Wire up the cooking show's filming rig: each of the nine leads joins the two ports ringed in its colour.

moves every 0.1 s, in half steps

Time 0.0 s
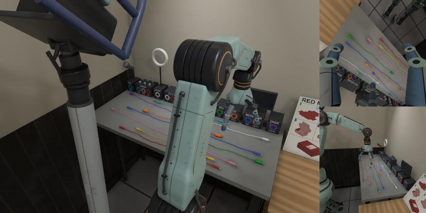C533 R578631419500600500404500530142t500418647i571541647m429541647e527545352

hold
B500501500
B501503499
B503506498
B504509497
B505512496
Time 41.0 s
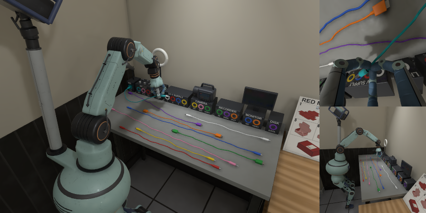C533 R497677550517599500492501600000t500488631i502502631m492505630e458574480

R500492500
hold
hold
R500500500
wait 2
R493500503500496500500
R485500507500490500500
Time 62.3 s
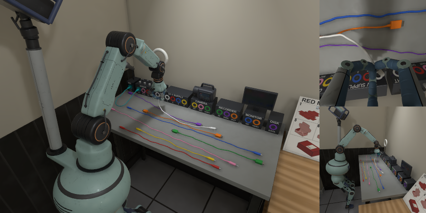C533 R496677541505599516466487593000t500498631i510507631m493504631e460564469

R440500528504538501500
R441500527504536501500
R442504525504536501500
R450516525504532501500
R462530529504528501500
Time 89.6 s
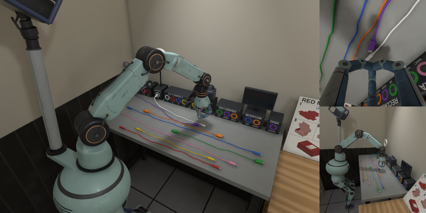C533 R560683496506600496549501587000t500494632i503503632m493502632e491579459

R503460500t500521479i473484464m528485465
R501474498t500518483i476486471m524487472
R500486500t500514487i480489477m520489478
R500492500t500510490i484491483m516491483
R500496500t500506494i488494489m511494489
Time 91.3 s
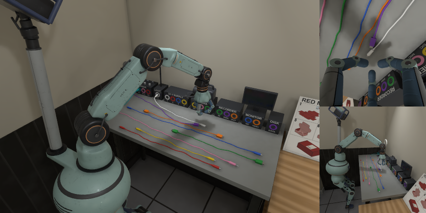C533 R560676496506600496549501587023t500481633i516512633m482508632e490576458

R502504501498502499500m501501500
R500510503498504496500t500501500
R499516504495506494500
R498518503493508493500
R500514503496508492500i500499500
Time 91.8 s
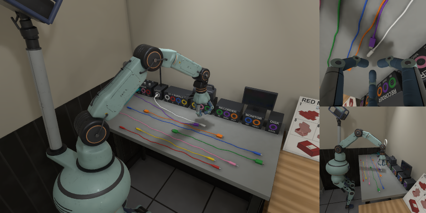C533 R560679496510599492553502585022t500481632i516510633m483509632e489578460

R502510501496506495500i499499500m501500500
R500506500
R500506500498502499500
hold
hold
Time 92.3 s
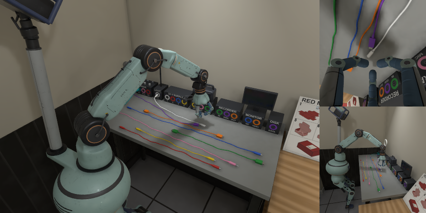C533 R560681496512599490556502583021t500481632i516509632m484509632e489578461

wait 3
R500508500
R500520500
R499538502
R499552502501500498500
R500552500
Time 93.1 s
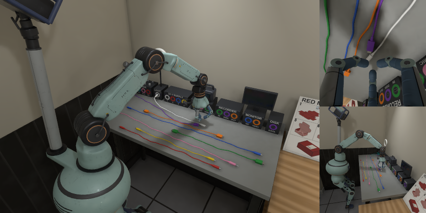C533 R560689497513599490556501583021t500481632i516509632m484509632e491582462

R498546499
R500532500
R500524500
R500516500
R500514500
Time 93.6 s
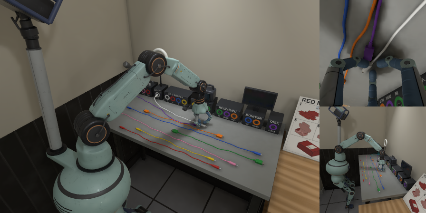C533 R560697497513599490556501583020t500483631i516509632m484509632e493586464

R500514500t500499502
R499514502
R499514502t500497504
Rt500496505
hold
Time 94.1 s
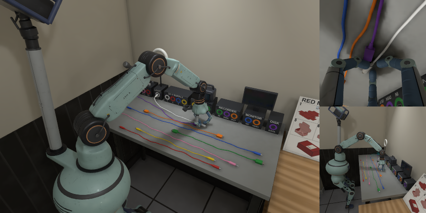C533 R560698497513599490556501583019t500484629i516509632m484509632e493586464

Rt500495506
Rt500494506
Rt500494507
Rt500493507
hold
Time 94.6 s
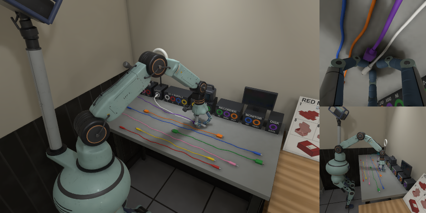C533 R560698497513599490556501583021t500481634i515509632m484509632e494587464

Rt500505500i497498501m504498500
R498506499500500500500t500506499
Rt500506499i497498501m504498500
Rt500500499i497498501m500499500
Ri497498501m499500500
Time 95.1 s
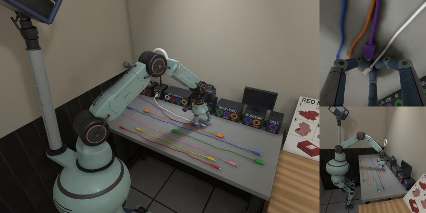C533 R560698497513599490556501583013t500486633i511507632m487508633e493586464

Ri497498501
Ri497498501
R501504498i497498501
Ri497498501
Ri497498501
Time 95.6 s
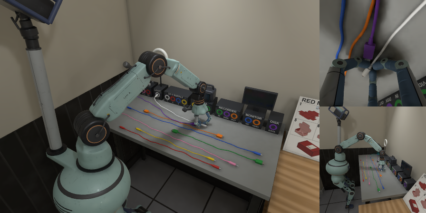C533 R560699497513599490556501583010t500484632i506504632m486508633e493587464

Ri497498501
Ri497498501
Ri501500501
Rt500509495i490494491m512493491
Rt500519486i480488477m523486478
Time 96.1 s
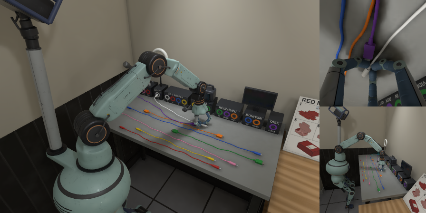C533 R560699497513599490556501583006t500485632i503503631m488507631e493587464

Rt500525479i473484464m529483467
Rt500521483i475484470m523486476
Rt500522482i473483467m525485472
R500498500t500523481i473483466m525485471
R500492500m525485470
